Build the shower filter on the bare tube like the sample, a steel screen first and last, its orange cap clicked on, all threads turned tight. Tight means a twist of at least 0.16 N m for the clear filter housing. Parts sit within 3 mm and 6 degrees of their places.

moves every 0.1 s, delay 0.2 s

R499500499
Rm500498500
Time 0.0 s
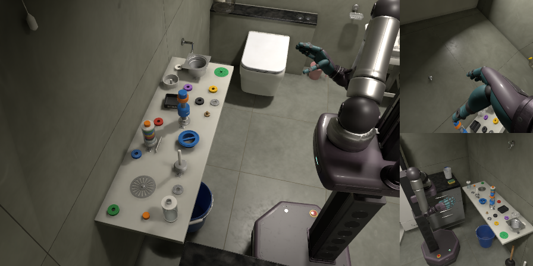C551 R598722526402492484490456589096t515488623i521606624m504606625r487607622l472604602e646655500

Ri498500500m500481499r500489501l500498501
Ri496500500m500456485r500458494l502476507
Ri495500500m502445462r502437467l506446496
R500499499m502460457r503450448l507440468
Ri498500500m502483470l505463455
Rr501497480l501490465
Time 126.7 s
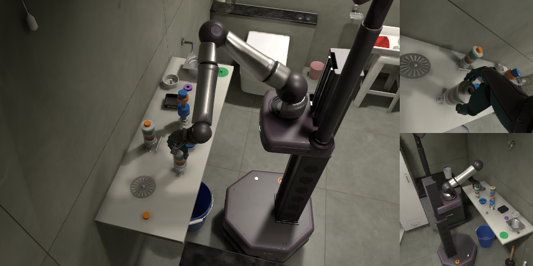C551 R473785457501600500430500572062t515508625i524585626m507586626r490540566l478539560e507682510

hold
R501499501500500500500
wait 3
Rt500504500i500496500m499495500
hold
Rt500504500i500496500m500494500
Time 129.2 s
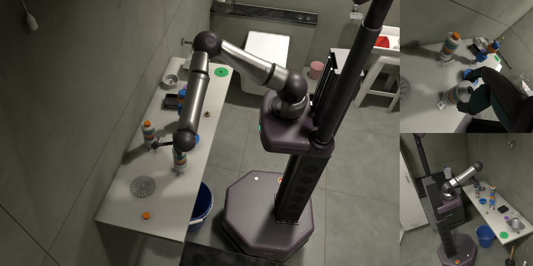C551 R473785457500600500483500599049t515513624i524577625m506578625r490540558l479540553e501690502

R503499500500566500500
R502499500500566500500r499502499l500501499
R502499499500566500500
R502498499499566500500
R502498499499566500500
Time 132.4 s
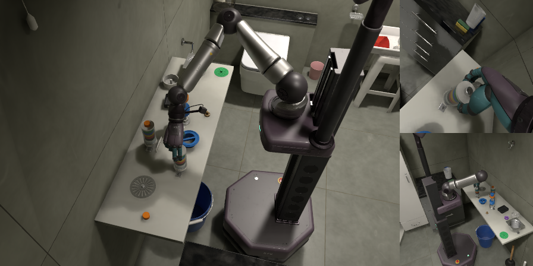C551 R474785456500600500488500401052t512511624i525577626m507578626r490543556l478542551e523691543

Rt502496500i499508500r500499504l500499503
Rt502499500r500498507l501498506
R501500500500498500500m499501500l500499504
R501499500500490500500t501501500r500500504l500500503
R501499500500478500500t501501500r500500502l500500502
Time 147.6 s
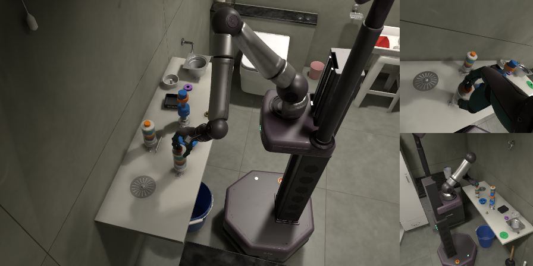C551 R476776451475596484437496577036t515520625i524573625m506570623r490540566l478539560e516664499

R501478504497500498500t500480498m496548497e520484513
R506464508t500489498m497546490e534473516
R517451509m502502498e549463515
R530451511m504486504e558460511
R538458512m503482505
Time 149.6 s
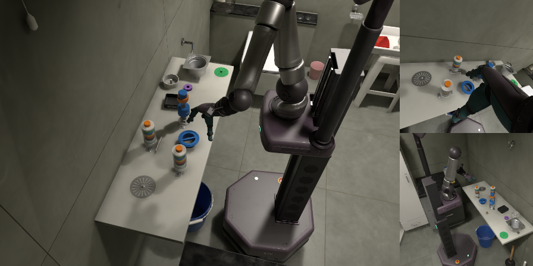C551 R495750457477596481436500577096t515487623i524605624m506607625r490540566l478539560e557640504

hold
hold
hold
hold
hold
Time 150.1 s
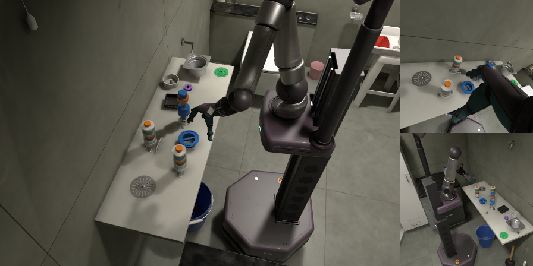C551 R495750457477596481436500577096t515487623i524605624m506607625r490540566l478539560e557640504

done
